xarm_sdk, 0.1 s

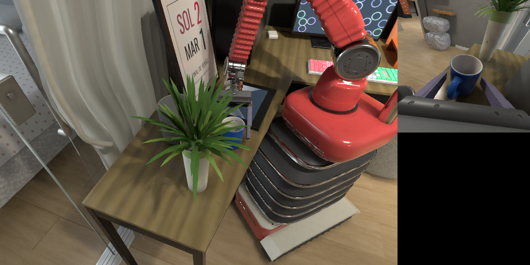R 434 -42 788, 43 75 -50, 87 -50 1, 104. Camera 776 452 1383, -28 -65 -70, -91 41 -2
arm.set_servo_cartesian([433.7, -42.1, 787.9, 179.3, -60.1, 60.8])
arm.set_gripper_position(693)

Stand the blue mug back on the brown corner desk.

arm.set_servo_cartesian([433.6, -42.1, 788.0, 179.3, -60.0, 60.8])
arm.set_gripper_position(716)
